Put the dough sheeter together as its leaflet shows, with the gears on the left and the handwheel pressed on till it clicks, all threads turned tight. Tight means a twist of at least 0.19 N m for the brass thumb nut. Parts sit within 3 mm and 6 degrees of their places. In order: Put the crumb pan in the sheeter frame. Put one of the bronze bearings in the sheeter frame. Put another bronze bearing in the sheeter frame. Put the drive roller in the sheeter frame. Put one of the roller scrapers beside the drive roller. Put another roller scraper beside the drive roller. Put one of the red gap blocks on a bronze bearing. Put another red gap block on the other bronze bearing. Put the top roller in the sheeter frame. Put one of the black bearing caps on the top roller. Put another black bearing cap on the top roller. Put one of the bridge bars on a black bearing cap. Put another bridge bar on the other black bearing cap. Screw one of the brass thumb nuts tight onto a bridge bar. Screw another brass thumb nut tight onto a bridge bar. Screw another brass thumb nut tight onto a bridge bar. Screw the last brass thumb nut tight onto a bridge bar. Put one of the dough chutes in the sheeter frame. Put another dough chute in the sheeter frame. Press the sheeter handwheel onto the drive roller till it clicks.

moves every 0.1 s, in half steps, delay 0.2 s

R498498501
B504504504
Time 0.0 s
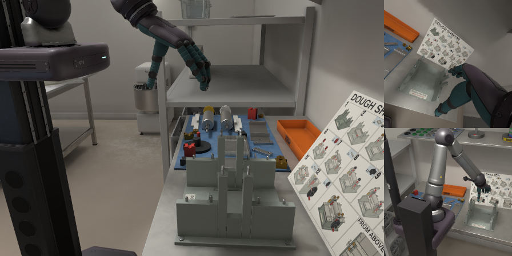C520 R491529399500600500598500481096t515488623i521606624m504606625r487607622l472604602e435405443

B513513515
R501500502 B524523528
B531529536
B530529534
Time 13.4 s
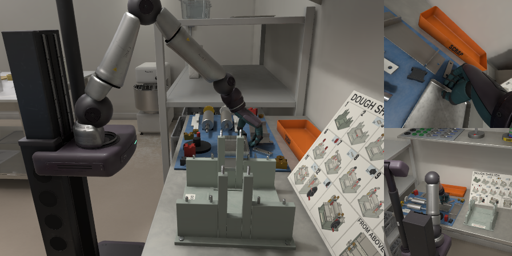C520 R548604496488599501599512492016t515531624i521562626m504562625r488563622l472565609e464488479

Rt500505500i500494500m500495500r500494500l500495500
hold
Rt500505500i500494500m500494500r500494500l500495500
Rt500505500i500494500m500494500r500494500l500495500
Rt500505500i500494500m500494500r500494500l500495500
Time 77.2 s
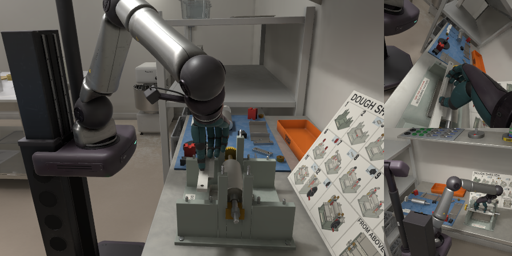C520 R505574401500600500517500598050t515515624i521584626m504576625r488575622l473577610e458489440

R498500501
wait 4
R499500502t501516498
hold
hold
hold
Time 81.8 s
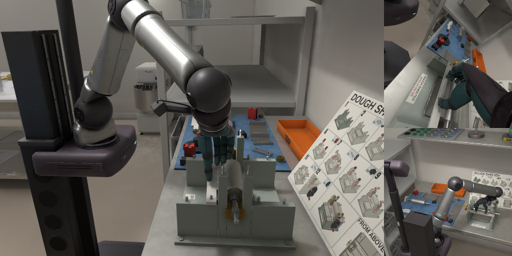C520 R509578401503600499517501599056t515511625i521582626m504581626r488582622l473581610e461491439

R515406575485518505500t500510500i500494500m500494500r500494499l499495500
R520434599479524506500t500504500i500494500m500496500r500495499l500497500
R522464621477528507500t500504500r500498500
R523494637475532508500t500503499i500496499m500498499l500499500
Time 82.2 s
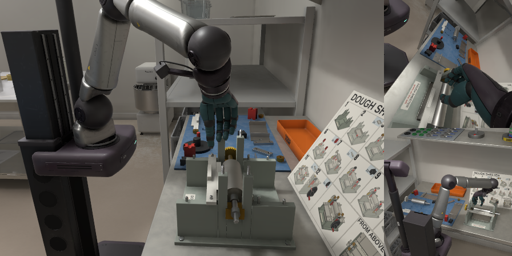C520 R511560411500600491525508596029t515524625i521569626m504568626r488569622l473570609e450482452

R523514644478534509500t501509498i500494499m500497499
R520524647480536508500t500502500i500500499m501500500
R517528645482536510500i500501500m500501500
R513530646484536509500
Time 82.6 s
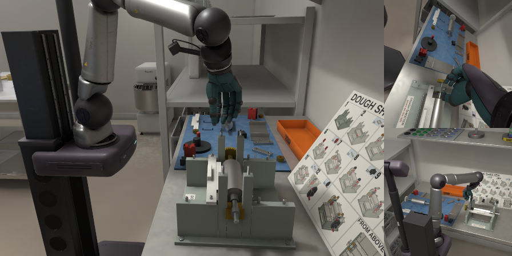C520 R515559429493598479539522589021t515529624i521564625m504565625r488567622l473569609e442478462

R511532645488536508500
R508532644492536507500
R507532644494536506500
R502532644495536504500
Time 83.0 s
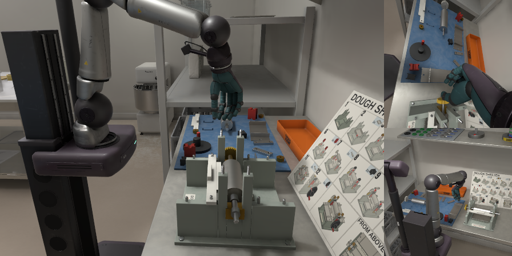C520 R518565457481594472557534575022t515528625i521565625m504566625r488567622l473568609e434476468

R500530642497536503500
R495530642500538500500
R493530640502538499500
R489532641503536497500e507504531
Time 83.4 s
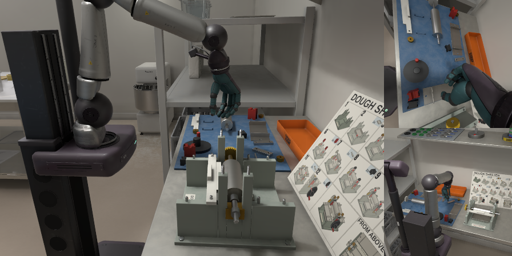C520 R518569478474593473568538563022t515528625i521565625m504566625r488567622l473568609e434476471

R484532641505536494500
R480530640506536492500
R478530639507536489500
R473530638507536488500
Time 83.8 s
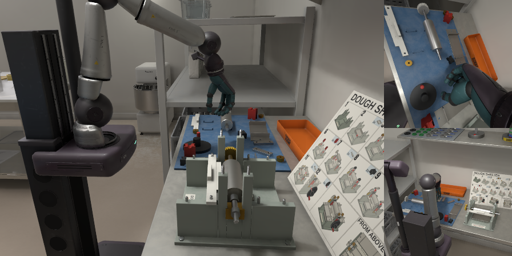C520 R517575505469593481582536545022t515528625i521565625m504566625r488567622l473568609e436477477

R471530638507536483500
R467530638507536481500
R465530638508536479500
R462528635508536477500
